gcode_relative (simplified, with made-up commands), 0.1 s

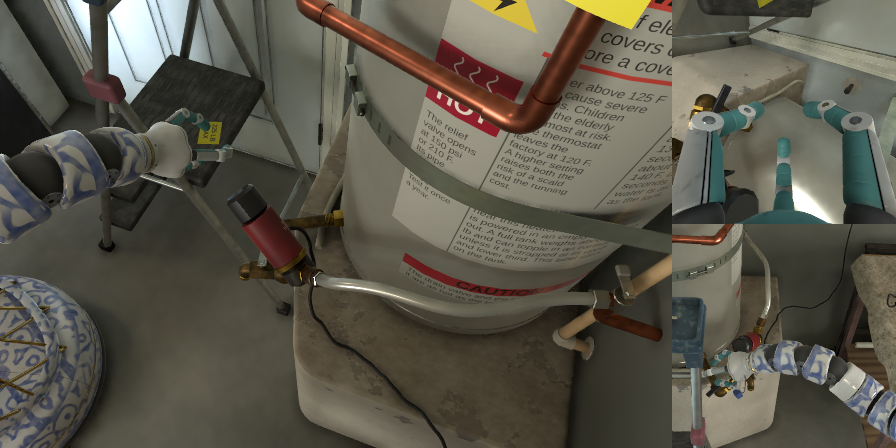R 672 -331 265, 78 12 -62, 63 -18 76, 51, tips 0 -34 146, 29 17 146, -29 17 146. Camera 400 -870 952, 40 33 -86, 69 -72 5

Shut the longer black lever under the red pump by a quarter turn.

G91 G1 X1.8 Y-0.2 Z0.1 A2.5 B0.0 C-3.4 S51.8
